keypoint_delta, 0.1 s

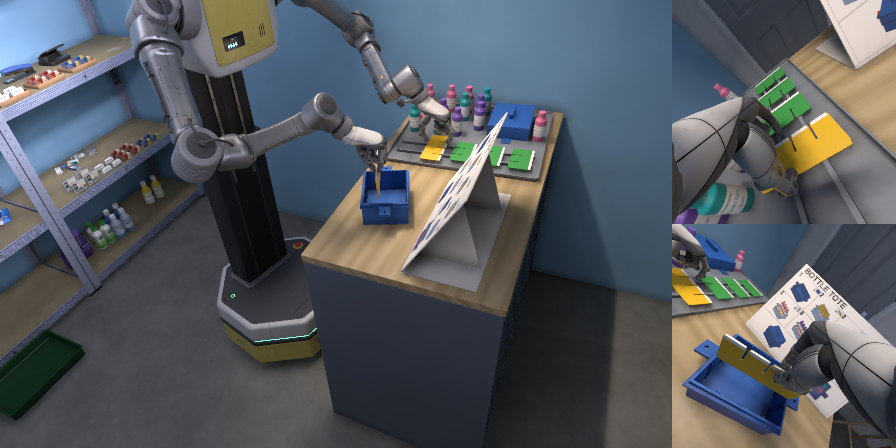R 37 728 1147, 12 99 -1, 99 -12 -10, 0, tips 18 45 134, 18 58 135, 7 49 68, -11 47 60. L 259 840 1469, 0 100 0, -91 0 41, 38, tips 13 -14 128, 17 -88 129, 7 -47 80, -11 -43 71. Base. Camera 1700, -7 62 78, 99 11 0

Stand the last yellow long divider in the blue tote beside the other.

R504500498492501504493502504t503531485i507469483m500500500r500499500 L500509500505500497497500501t500500500i500500500m500500500r500500499 B500500500
